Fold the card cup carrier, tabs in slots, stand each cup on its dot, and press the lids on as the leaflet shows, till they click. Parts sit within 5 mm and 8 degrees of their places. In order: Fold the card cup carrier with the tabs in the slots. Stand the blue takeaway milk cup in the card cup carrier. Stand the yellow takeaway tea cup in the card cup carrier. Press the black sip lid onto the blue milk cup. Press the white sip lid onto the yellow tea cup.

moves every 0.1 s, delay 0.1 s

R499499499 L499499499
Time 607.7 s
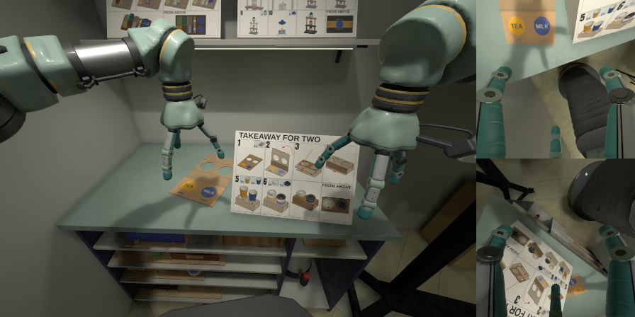C533 R562559317500600500401500487142t500418647i571541647m429541647e622526291 L470563346500600500599500513142t500582647i571459647m429459647e420514298

L511499503
L530499509
L548499515
L558499518
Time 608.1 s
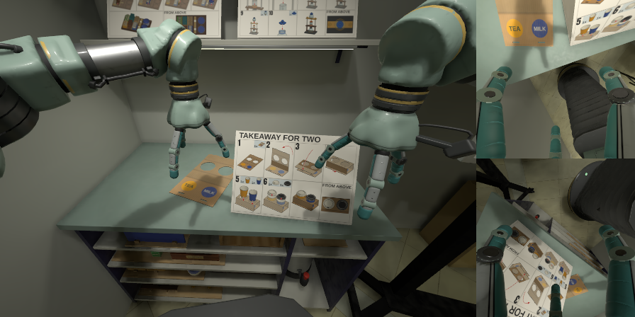C533 R562559317500600500401500487142t500418647i571541647m429541647e622526291 L476563348500600500599500513142t500582647i571459647m429459647e423515300

L561499519
L561499519
L548499514
R498498498 L529499507
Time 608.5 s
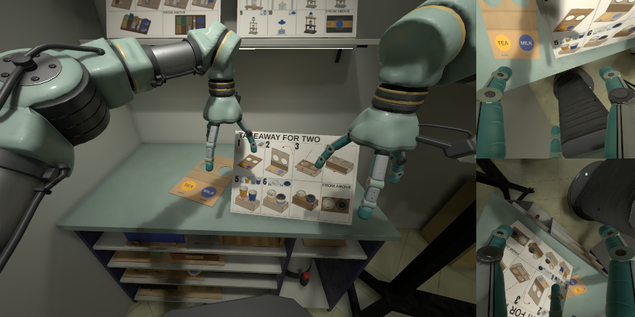C533 R562559317500600500401500487142t500418647i571541647m429541647e621526291 L495563355500600499599501513142t500582647i571459647m429459647e445516304

L511499502
hold
hold
hold
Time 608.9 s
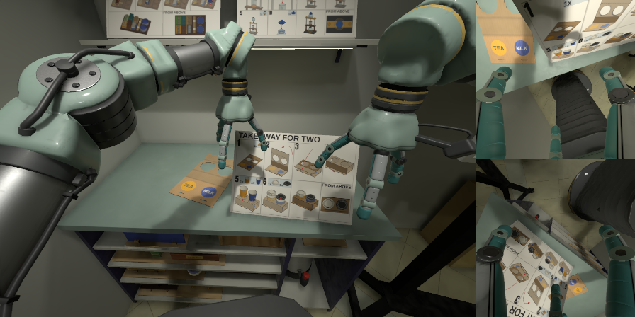C533 R562559317500600500401500487142t500418647i571541647m429541647e621526291 L500563357500600499599500513142t500582647i571459647m429459647e454517304

hold
hold
L499498497
hold
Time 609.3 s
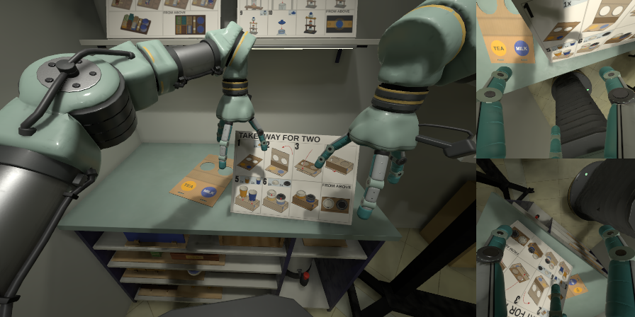C533 R562559317500600500401500487142t500418647i571541647m429541647e621526291 L500563357500600500599500513142t500582647i571459647m429459647e454517304

hold
hold
hold
R499497499 L498497498
R499493499e500495501 L498494498e502498501
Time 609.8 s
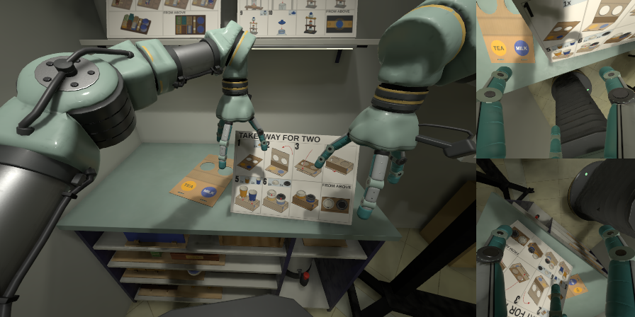C533 R562559317500600500401500487142t500418647i571541647m429541647e621526291 L500563357500600500599500513142t500582647i571459647m429459647e454517304

R499488498e500490501 L498488498e502492501
R499481498e500483501 L499482498e502485502
R499476498e500477501 L499476498e503479501
R499470499e499473501 L499470498e504475501
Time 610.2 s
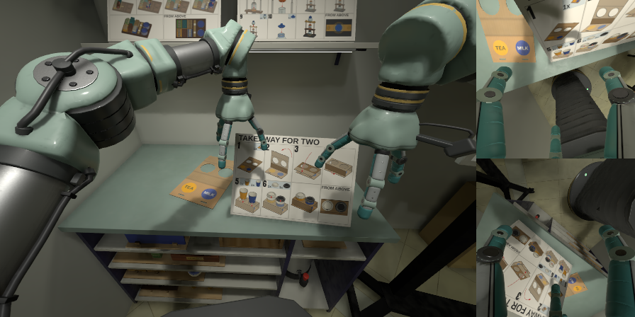C533 R562559317500600500401500487142t500418647i571541647m429541647e621527291 L500562356500600500599500513142t500582647i571459647m429459647e454518304

R499465499e498469500 L499465498e506472499
R499465499e498469500 L499465498e506472499
R499467498e499471500 L499468498e505473500
R499470498e499472501 L499471498e504474501
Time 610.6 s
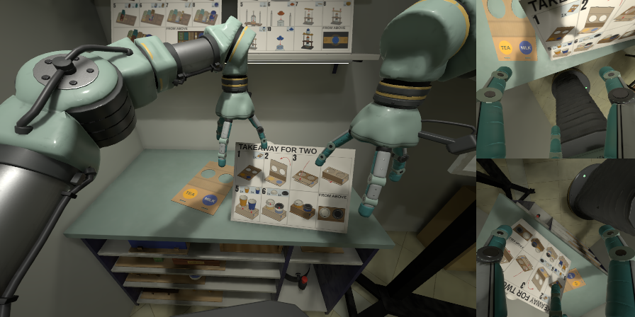C533 R562557317500600500401500487142t500418647i571541647m429541647e621526291 L500561356500600500599500513142t500582647i571459647m429459647e455517304

R499471499e500473501 L499471498e503474501
R499471499e500472501 L499471498e503474501
R499471499e500472501 L499471498e503473501
R499470498e500472501 L498470498e503473501
